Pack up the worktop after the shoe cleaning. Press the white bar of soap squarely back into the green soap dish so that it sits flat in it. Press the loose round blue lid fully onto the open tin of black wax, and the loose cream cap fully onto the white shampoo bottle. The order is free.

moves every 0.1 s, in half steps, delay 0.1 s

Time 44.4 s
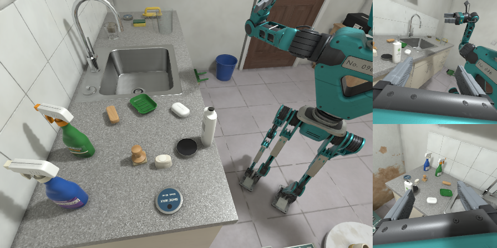C547 R546546430425529441434466567094e586593501 L622576326437507578577488563094e703626300

hold
R490514495500500498500
R477536489501502492500
R460560484501502488500
R446576480502502486500
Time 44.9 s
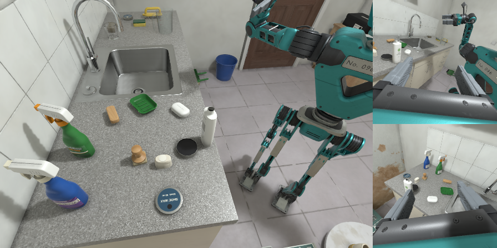C547 R543551428425532442434468568094e588595501 L622576326437507578577488563094e703626300

R440582479502502484500
R440586477502502482500
R443588472502504482500e502500500
R447588468502504482500e492496499
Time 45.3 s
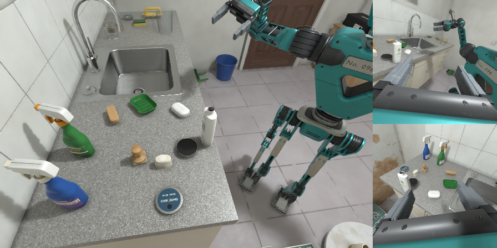C547 R530570423429542443431476568094e592598502 L622576326437507578577488563094e703626300

R454592465502502482500e490490499
R456594465502504482500e482484496
R454592465502504480500e472478495
R451590469502504480500e463482490
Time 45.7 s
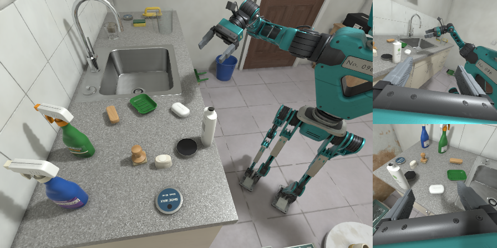C547 R519590415434553446430484570094e590596502 L622576326437507578577488563094e703626300

R449590470502504482500
R447590470502502482500
R447588470502502482500
R447588470502504482500
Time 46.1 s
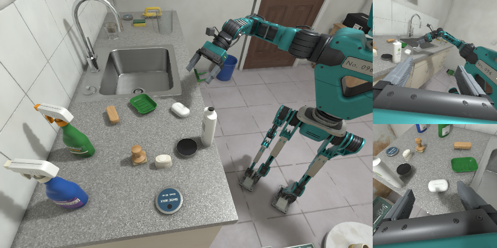C547 R508610409442562448430493571094e581592498 L622576326437507578577488563094e702627300

R454576475502504484500
R464560482501502488500
R477536489
R490514495
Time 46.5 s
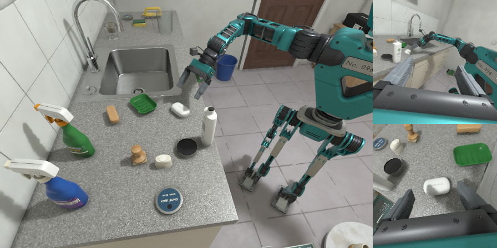C547 R499625404448569450431500572094e570588492 L622576326437507578577488563094e702627300

hold
hold
R498502498
R493514491
R484532484500502498500
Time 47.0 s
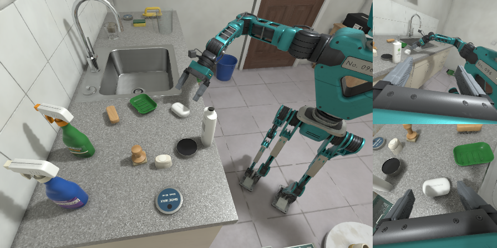C547 R498626403447569450431500572094e569587491 L622576326437507578577488563094e702627300

R478546478
R477552475
R478546480
R483538486
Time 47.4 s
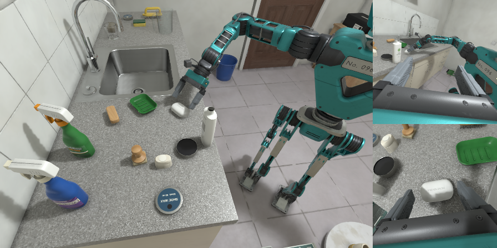C547 R494635398448569450431500573094e563586487 L622576326437507578577488563094e702627300

R491530491
R493520493
R496512498
hold
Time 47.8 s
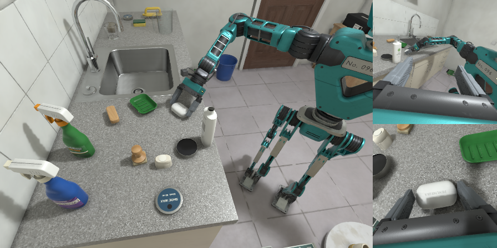C547 R491642396448569450431500573094e559586483 L622576326437507578577488563094e702627300

hold
hold
R500498500500500500460
R500498500500500500460
R500500500500500500460
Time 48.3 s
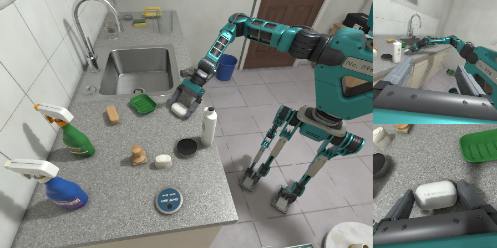C547 R491643396448569450431500573093e559586483 L622576326437507578577488563094e702627300

R500500500500500500460
R500500500500500500490
R500500500500500500490
R500496500500500500490
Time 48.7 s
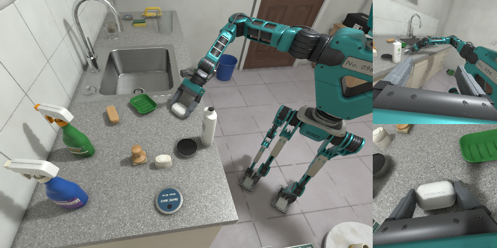C547 R491643396448569450431500573083e559586483 L622576326437507578577488563094e702627300

R496476502500500500490
R485454504
R460448514500502500500
R433452523500506500500
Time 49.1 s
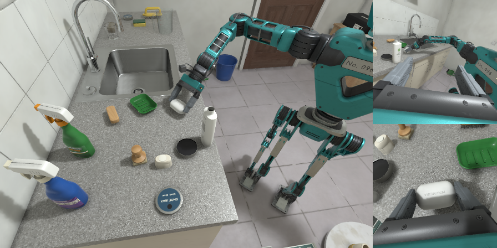C547 R489636397448569450431500573082e560585483 L622576326437507578577488563094e702627300

R414470529500506502500
R412490531500506502500
R427498526
R446500518
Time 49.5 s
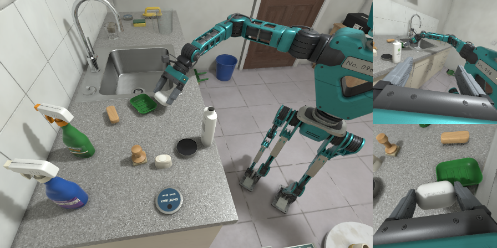C547 R471631403446569452434500576082e556585479 L622576326437507578577488563094e702627300

R471500511500502502500
hold
hold
hold
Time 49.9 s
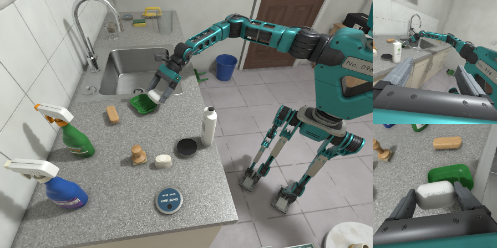C547 R465631405445569453435500576082e553584476 L622576326437507578577488563094e702627300

R476502499
R450506501
R434510499
R434510499
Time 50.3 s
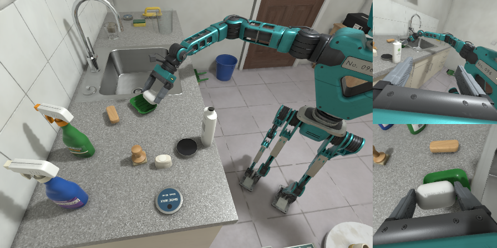C547 R458632405445569453435500576082e551584472 L622576326437507578577488563094e702627300

R454514499
R478520502
R492522501502500500500
R498520502
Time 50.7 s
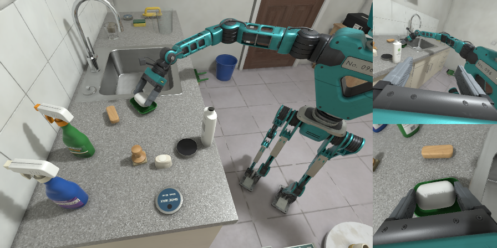C547 R450636404445569453435500576082e545585462 L622576326437507578577488563094e702627300

R500518500
R502516500
R502510500
hold
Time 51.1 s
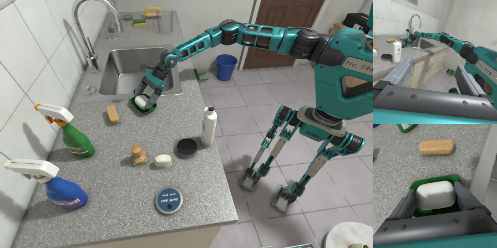C547 R450640404445569453435499576082e545585461 L622576326437507578577488563094e702627300

hold
hold
R500502500
R500506500
R500506500
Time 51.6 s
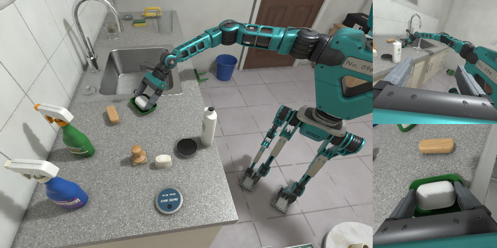C547 R450640404445569453435500576082e545586461 L622576326437507578577488563094e702627300

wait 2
R500502500
R500500500500500500510
R500500500500500500506
hold
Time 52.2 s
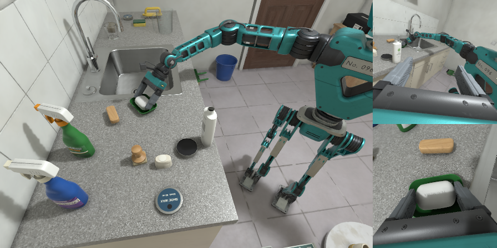C547 R450640404445569453435500576085e545586461 L622576326437507578577488563094e702627300

hold
hold
hold
R500496500
R500488500
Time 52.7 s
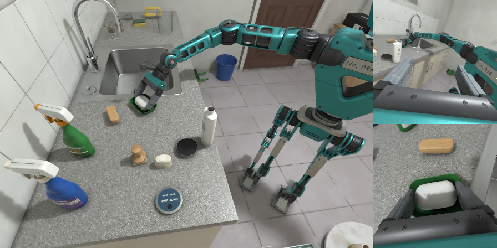C547 R450640404445569453435500576088e545586461 L622576326437507578577488563094e702627300

R500480500
R500484500
hold
hold
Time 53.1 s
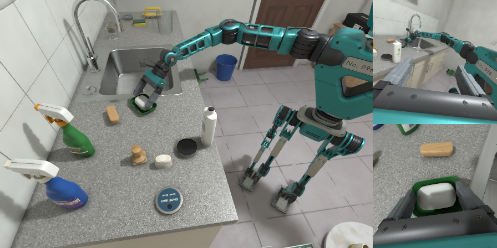C547 R450637404445569453435500576088e545585462 L622576326437507578577488563094e702627300

hold
R511476505
R523450511500498500480
R538434504500490500500
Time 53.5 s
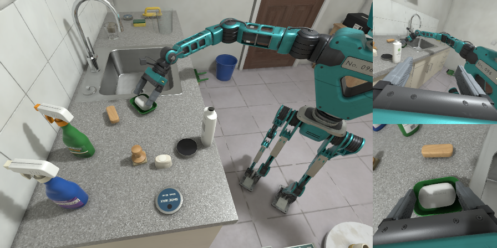C547 R451634405445569453435499576088e546585463 L621576326437507578577488563094e702627300

R551434490500482500500
R559442474500474500500
R562450463500466498500
R563456455500462498500
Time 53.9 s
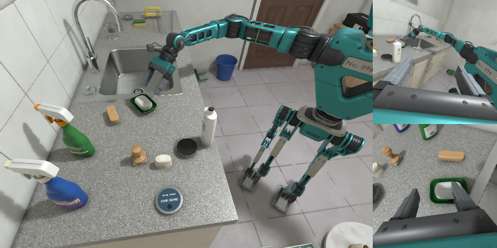C547 R463620402453569445424499565068e550583472 L622576326437507578577488563094e702627300

R566460451500462500500
R566460449500462500500
R568460449500462498500
R570462449500462498500
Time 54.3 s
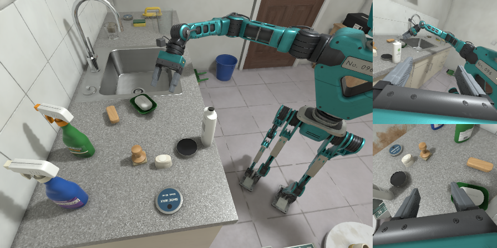C547 R477611392470569434409499540068e551583473 L622576326437507578577488563094e702627300

R572466451498462500500
R570470451498462500500
R570476451500462500500
R572480451500462500500
